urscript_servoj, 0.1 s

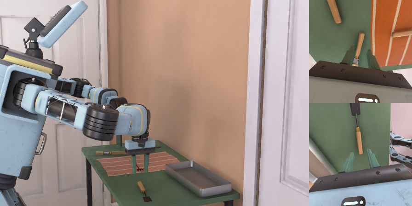R joints 92 58 -86 112 -103 83 145, 436 -284 71, 0 0 -100, -100 0 0, 38. L joints 95 36 -93 101 77 -81 45, 468 160 48, 0 0 -100, -36 -93 0, 39. Torso joints 464. Base. Camera 1 -1653 579, 34 93 -17, 94 -34 0
servoj([1.5991, 1.0068, -1.5096, 1.9575, -1.7969, 1.4445, 2.5274]) # right
rq_move(167) # right
servoj([1.6572, 0.6356, -1.6258, 1.7638, 1.3362, -1.4098, 0.7826]) # left
rq_move(165) # left
set_torso([0.464])
set_base([0.000, 0.000, 0.0000])

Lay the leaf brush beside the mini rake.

servoj([1.5573, 1.0251, -1.5115, 1.9412, -1.8269, 1.4095, 2.6141]) # right
servoj([1.6573, 0.6355, -1.6258, 1.7627, 1.3365, -1.4098, 0.7815]) # left
